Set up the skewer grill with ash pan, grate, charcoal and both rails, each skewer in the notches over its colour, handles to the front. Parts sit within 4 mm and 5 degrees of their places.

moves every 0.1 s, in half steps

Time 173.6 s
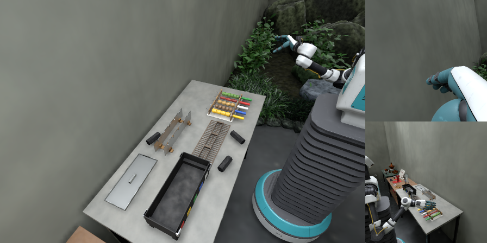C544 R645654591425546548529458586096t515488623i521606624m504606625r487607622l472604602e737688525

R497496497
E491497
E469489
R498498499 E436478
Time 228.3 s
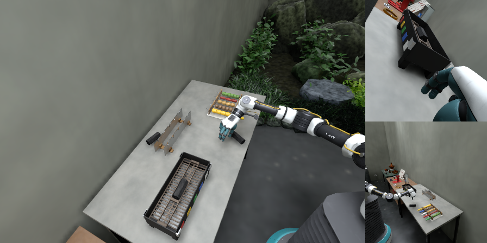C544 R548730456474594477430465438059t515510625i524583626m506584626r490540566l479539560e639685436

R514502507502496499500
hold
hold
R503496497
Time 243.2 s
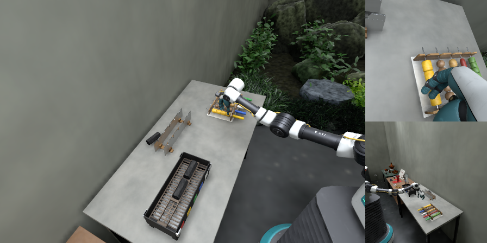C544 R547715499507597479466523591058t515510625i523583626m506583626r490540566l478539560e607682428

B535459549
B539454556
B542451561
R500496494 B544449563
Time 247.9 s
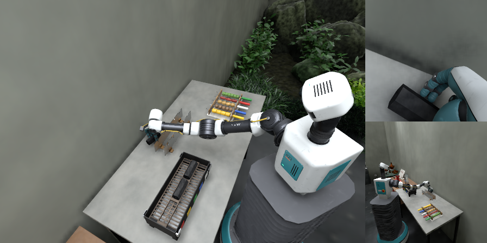C544 R433748477516598485429522567043t515518624i524576625m506576625r490540566l478539560e520697441

Rt500505500i500495500m500495500
Rt500504500i500495500m500495500
Rt500504500i500495500m500495500
Rt500499500i500497500m500499500
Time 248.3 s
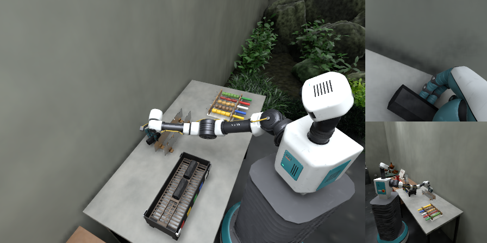C544 R433748477516598485429522567035t515521625i524571626m506571626r490540566l478539560e520697441

Rt500506499i500498499m500498499
Rt501514497i499495499m500495498r500500497l500500497
Rt501519495i499493498m500493497l501500497
Rt501517496r500500497
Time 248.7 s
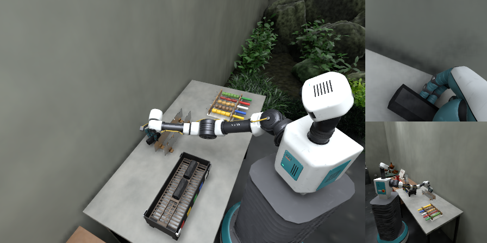C544 R433748477516598485429522567033t515523624i524571625m506571625r490540563l479539557e520697441

Rt501517496i499491498m500491498r500500497l501501498
Rl501500498
Rr500500497l500500498
Rr500500497l500500498
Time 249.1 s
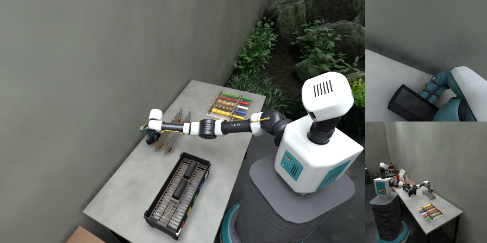C544 R433748477516598485429522567032t515523624i523570625m507570625r490540560l479540554e520697441

hold
R504492499r500501498l500501498
R503474497500502500500
R504452494501502502500
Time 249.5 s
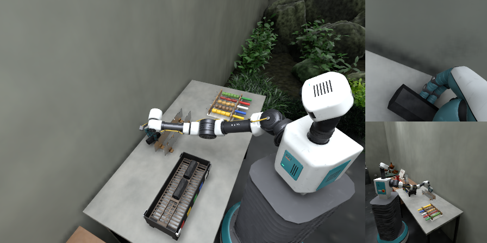C544 R433745477516597485429522567032t515523624i523570625m507570625r490541558l479541552e519696441

R504428486503506503500t502517496r499501499l500501499
R502416476504510505500
R498408458506514504500
R495410444506516506500m499492497r500501499l500500499
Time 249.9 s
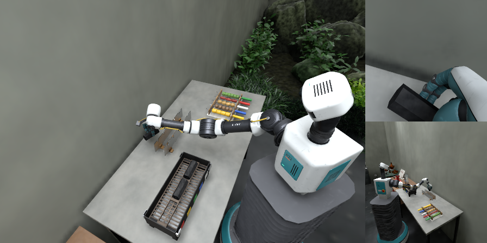C544 R432730472512598487434518573032t516523624i523570625m507570625r490541557l478542552e520697442

R492418431508516506500
R491424427508518506500
R491428422506516506500
R491432427506514506500
